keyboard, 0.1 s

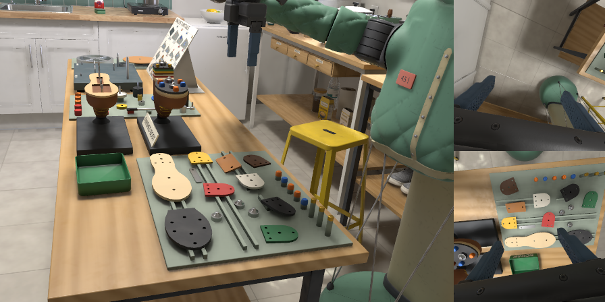R 47 187 1018, 0 100 0, 44 0 -90, 90. L 416 150 460, 0 100 0, -45 0 89, 110. Base. Camera 1306, 3 39 92, 100 -7 0

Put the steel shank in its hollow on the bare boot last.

R> a10 f24 s1 L> a1
